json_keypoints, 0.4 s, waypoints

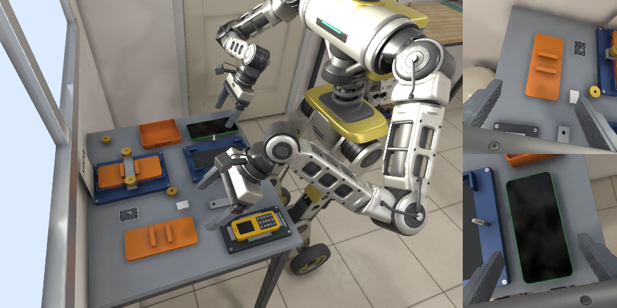R 330 -130 63, 44 -3 -90, -7 -100 0, 92. L 521 222 138, 63 -13 -77, -15 -99 4, 91. Base. Camera 643 547 650, -32 -62 -72, -91 41 6
{"right": {"points": [277.0, -126.4, 171.1, 333.6, -74.6, 63.3, 325.9, -186.3, 63.6]}, "left": {"points": [445.2, 237.3, 229.9, 512.5, 167.4, 140.0, 528.9, 277.1, 135.7]}, "base": [0.0, 0.0, 0.000]}

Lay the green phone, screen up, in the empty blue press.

{"right": {"points": [276.8, -126.8, 171.0, 332.8, -74.5, 63.0, 325.1, -186.2, 62.9]}, "left": {"points": [488.7, 199.6, 224.2, 550.7, 136.0, 126.2, 564.1, 246.2, 126.0]}}
